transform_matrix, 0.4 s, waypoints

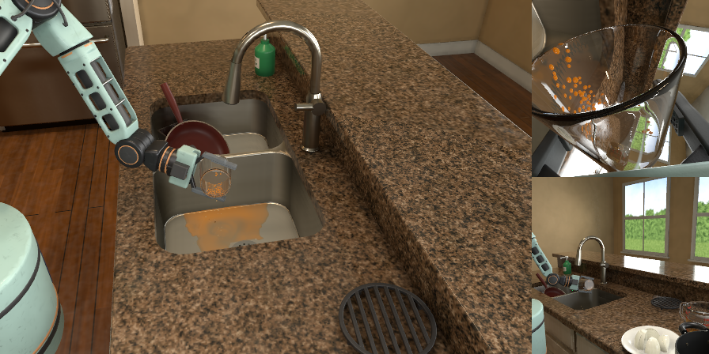R 523 -273 82, 32 -91 -26, 40 -12 91, 74. Camera -175 -826 764, 67 43 -60, 54 -84 1
matrix: 0.862 0.395 0.317 0.523 0.391 -0.122 -0.912 -0.273 -0.322 0.910 -0.260 0.082; gripper: 0.074

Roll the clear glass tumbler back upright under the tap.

matrix: 0.859 0.401 0.317 0.523 0.392 -0.120 -0.912 -0.273 -0.328 0.908 -0.260 0.083; gripper: 0.056
